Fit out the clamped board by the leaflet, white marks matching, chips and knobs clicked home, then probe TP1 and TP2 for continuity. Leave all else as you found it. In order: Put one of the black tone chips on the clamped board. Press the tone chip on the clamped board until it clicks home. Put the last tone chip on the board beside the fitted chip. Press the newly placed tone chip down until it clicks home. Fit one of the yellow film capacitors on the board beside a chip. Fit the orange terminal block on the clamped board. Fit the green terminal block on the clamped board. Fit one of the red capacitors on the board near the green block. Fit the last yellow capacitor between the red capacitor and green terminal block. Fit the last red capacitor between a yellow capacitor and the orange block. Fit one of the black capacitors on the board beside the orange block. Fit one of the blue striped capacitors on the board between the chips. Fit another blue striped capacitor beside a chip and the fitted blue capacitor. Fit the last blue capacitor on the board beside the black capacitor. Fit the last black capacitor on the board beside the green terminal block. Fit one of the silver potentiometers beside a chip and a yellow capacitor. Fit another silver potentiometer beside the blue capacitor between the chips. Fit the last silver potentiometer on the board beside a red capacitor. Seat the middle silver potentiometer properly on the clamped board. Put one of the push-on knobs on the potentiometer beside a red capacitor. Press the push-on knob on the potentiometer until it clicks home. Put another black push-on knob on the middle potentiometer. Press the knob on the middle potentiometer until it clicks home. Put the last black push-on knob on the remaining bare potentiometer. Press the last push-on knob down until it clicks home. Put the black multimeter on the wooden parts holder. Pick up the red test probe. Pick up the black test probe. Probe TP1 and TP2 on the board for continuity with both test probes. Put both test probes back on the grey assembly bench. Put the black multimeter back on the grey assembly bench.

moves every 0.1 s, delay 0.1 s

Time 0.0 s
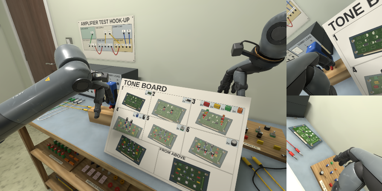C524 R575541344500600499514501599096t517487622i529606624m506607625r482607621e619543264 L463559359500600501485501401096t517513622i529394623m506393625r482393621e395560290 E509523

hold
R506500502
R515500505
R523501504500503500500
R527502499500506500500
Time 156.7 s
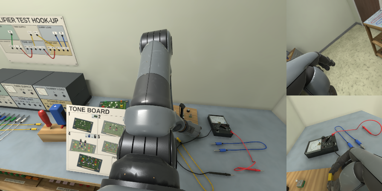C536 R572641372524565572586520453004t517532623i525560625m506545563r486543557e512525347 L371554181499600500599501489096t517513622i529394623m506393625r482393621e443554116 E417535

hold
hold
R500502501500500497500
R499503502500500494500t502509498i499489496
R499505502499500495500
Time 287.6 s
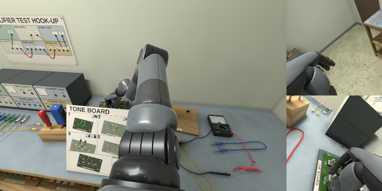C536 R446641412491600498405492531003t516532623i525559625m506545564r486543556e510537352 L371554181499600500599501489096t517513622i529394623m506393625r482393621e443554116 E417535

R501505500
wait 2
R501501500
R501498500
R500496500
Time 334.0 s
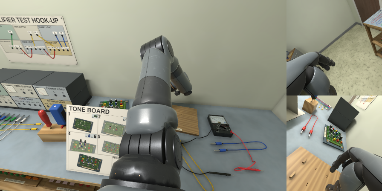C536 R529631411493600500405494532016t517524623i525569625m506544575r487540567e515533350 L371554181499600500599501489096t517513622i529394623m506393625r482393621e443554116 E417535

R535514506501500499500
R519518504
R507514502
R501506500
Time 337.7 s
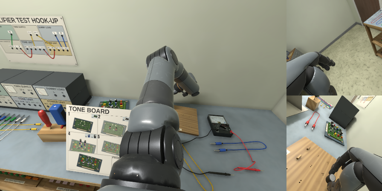C536 R535632413494600501405494529005t515530623i525560625m506544564r487542557e518539352 L371554181499600500599501489096t517513622i529394623m506393625r482393621e442554116 E417535

R446492501499493500500
R446494501499493500500
R446495501500494500500
R446496501500494500500
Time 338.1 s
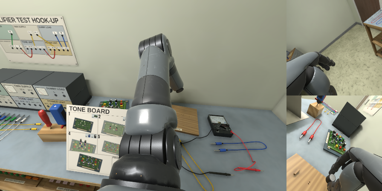C536 R511629412494600499402495520005t515530623i525560625m506545563r487542557e512529349 L371554181499600500599501489096t517513622i529394623m506393625r482393621e443554116 E417535

R445498501500493500500
R444499501500493500500
R445500502500494500500t504510497r500501499
R445501501500494500500
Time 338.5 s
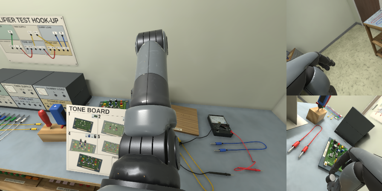C536 R487628413495600499401495510005t515530623i525560625m506545563r487542557e509525348 L371554181499600500599501489096t517513622i529394623m506393625r482393621e443554116 E417535

R446503501500494500500
R448503501500494500500
R458505501500495500500
R470506501501497500500
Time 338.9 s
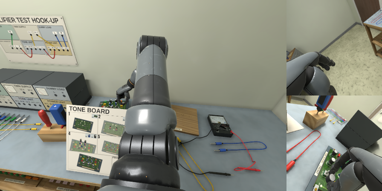C536 R465630412496600498400496501005t517530623i525560625m506545563r486543556e509529349 L371554181499600500599501489096t517513622i529394623m506393625r482393621e443554116 E417535

R483506501501498501500
R493503500
hold
hold
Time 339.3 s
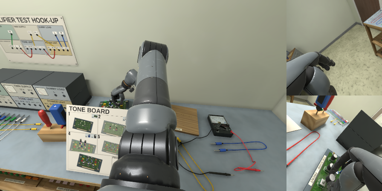C536 R458632413496600498400496498005t517530623i525560625m506545563r486543556e510533351 L371554181499600500599501489096t517513622i529394623m506393625r482393621e443554116 E417535

hold
R500503499500500501500
R499506498500500502500
R499507498
R500506499
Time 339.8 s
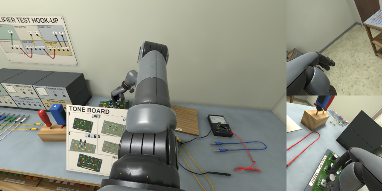C536 R458633412494600498400494498005t517530623i525560625m506545563r486543556e510534351 L371554181499600500599501489096t517513622i529394623m506393625r482393621e443554116 E417535

R500504500
R500503500
R500503500
R500504500
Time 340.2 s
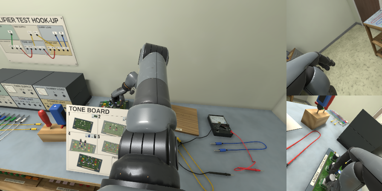C536 R458635412494600498400494498005t517530623i525560625m506545563r486543556e511536352 L371554181499600500599501489096t517513622i529394623m506393625r482393621e443554116 E417535

R500505500
R500505500
hold
hold
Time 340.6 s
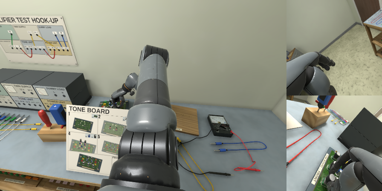C536 R458637412494600498400494498005t517530623i525560625m506545563r486543556e511537352 L371554181499600500599501489096t517513622i529394623m506393625r482393621e443554116 E417535

hold
Rt501505499i499494498
Rt500501500i500499500
Rt500499500i500501500
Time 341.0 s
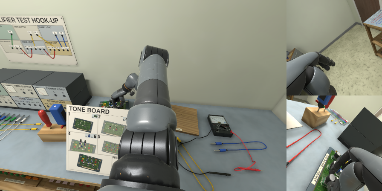C536 R458637412494600498400494498006t517530623i525560625m506545563r486543556e511538352 L371554181499600500599501489096t517513622i529394623m506393625r482393621e443554116 E417535

Rt500499500i500502500
Rt500498500i500502500
Rt500497500i500503500
Ri500503500
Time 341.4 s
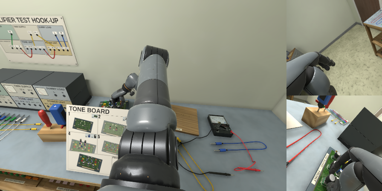C536 R458637412494600498400494498009t516528623i525562625m506545563r486543556e511538352 L371554181499600500599501489096t517513622i529394623m506393625r482393621e443554116 E417535

Rt501498500i501504500m500499504r500499503
Rt501500500m500499507r500499505
Rm500498508r500499505
Rm500500506r500499505
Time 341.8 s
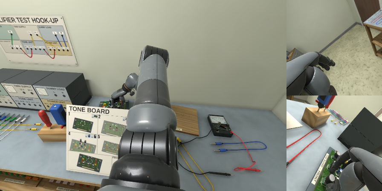C536 R458637412494600498400494498013t517526623i525566625m506544567r487542558e511538352 L371554181499600500599501489096t517513622i529394623m506393625r482393621e443554116 E417535

Rm500500505r500499505
R500497499m500501503r500499505
R500491499
R503489501
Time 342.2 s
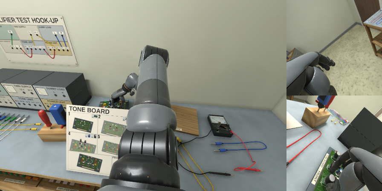C536 R458637412494600498400494498012t517526623i525567625m506543574r487541565e511537352 L371554181499600500599501489096t517513622i529394623m506393625r482393621e443554116 E417535

R507492502m500500501
R512495503
R516498505
R513502504
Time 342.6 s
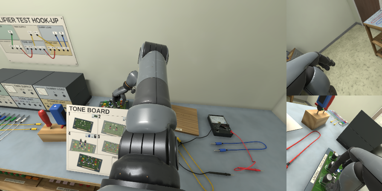C536 R461633413494600498400494498013t517526623i525567625m506544575r487541566e510534351 L371554181499600500599501489096t517513622i529394623m506393625r482393621e443554116 E417535

R507506502
R502507500
R501508500
R501511500
